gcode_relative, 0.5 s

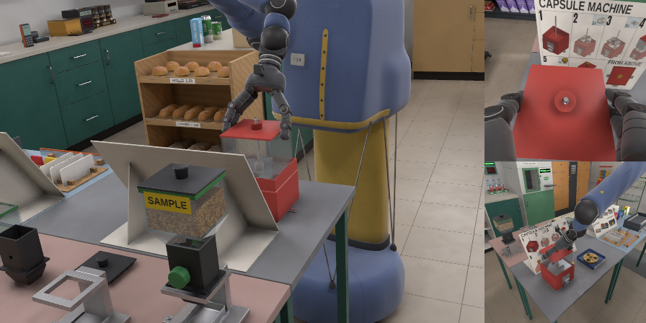R 687 153 225, 60 12 -79, 21 -98 0, 138, tips 0 -82 177, 15 80 178, -15 78 178. Base. Camera 1725 965 654, -71 -60 -36, -61 78 -9

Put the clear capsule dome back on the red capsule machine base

G91 G1 X-9.0 Y-2.9 Z11.7 A0.0 B0.0 C0.0 S152.3
M100 (thumb) 0.0 -19.7 -2.3
M100 (index) 0.0 18.5 -1.8
M100 (middle) 0.0 20.4 -1.9
